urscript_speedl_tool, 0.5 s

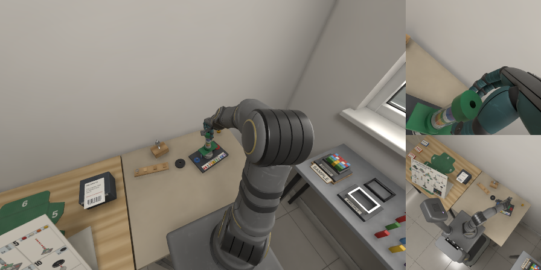R 27 569 528, -2 100 1, -32 -2 95, 49, tips 12 8 104, 18 70 106, 4 70 106. Base. Camera 749, 0 74 67, 100 0 0

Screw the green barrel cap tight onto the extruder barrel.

speedl(in_tool([0.001, 0.001, -0.002, 0.04, 0.06, -1.64]), a=5)
rq_move(98)
set_thumb([0.000, 0.000, 0.000])
set_index([0.000, 0.000, 0.000])
set_middle([0.000, 0.000, 0.000])
set_base([0.000, 0.000, 0.000])
